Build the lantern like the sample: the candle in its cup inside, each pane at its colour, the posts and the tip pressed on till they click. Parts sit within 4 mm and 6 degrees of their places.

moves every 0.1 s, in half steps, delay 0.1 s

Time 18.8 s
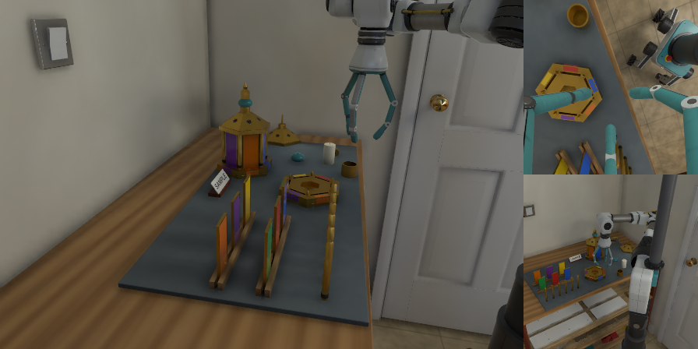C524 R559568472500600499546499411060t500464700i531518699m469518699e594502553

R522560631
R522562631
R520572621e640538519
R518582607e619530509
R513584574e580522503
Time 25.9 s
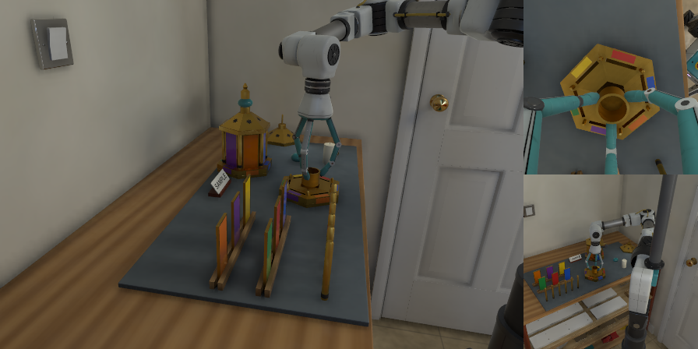C524 R531594476499600500557501418039t500476698i524514699m477514699e583500546

R502504505
R504504502
R503504497
R503502497i481490494
hold
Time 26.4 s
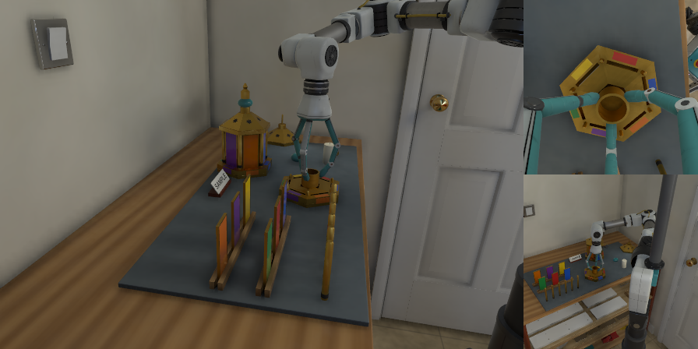C524 R531595477500600497557498418039t500476698i524514699m477514699e584500547

R503498499
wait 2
R503502499
R503506499
R503510499
R503510499
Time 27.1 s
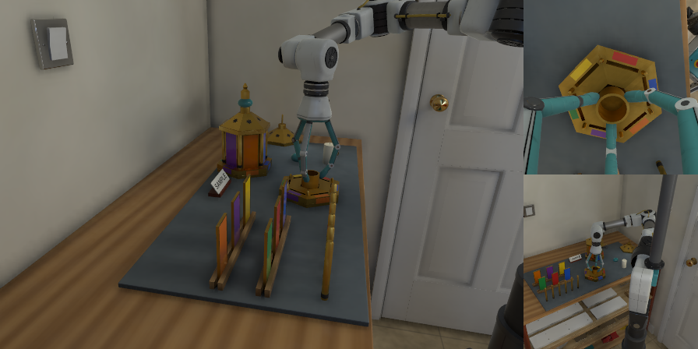C524 R531596477500600498557498418039t500476698i523514699m477514699e584500547

R503512499
R503510499
hold
R503502499t500511498i481490494
hold
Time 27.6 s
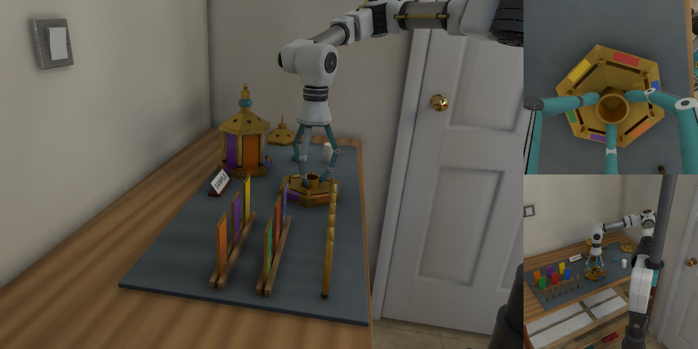C524 R531599477500600497557498418039t500476698i523514699m477514699e583500547

hold
Rt500506499i490495498m509495498
R503496499t500500499i500500501m501500500
Rt500499500i501500500m499501500
Rt500499500i501501500m499501500
R503494499t500498500i501501499m499501500
R504488500t500497500i502501500m498501500
R506472507t500491500i507503500m494503500
R511454520i506503500
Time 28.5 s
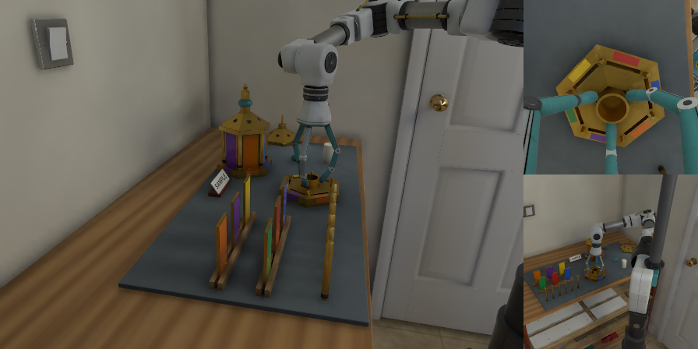C524 R531598477500600497557498418046t500473699i526516699m475515699e583500547

R523452552t500494500i503502500m496502500
R537458584501500498500e595534552
R546468613
R552476624
R553480627503500499500
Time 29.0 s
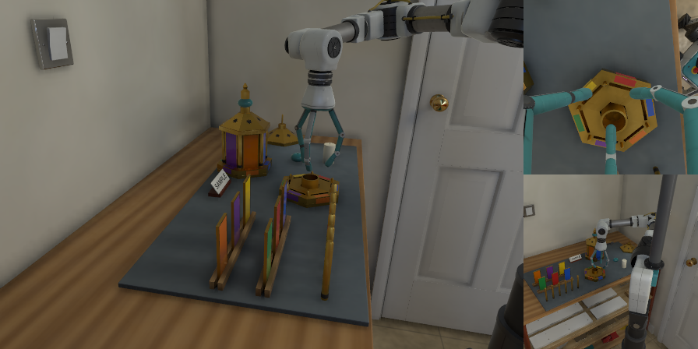C524 R536591489500600497557498418060t500464699i531519699m469518699e597505554

R553480627e627540535
R552480629e622536526
R552480629504500500500e619538518
R550480628
R549484621
